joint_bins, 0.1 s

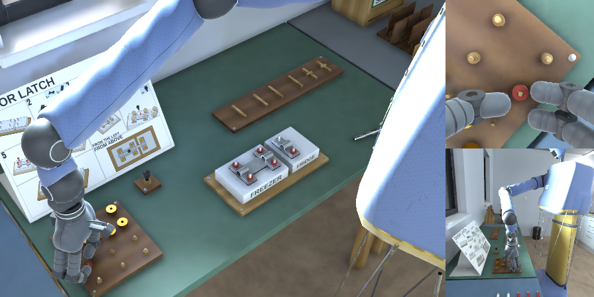R joints 73 -10 -107 67 -70 -10 64, 676 293 25, 0 1 -100, -24 97 1, 18, tips 0 -21 159, 15 20 160, -15 20 160. Torso joints 877. Base. Camera 48 766 1111, 36 -61 -71, -86 -52 1

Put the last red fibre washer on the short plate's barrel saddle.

128 128 128 128 128 128 128 22 128 132 128 128 125 129 128 125 128 128 128 128 128
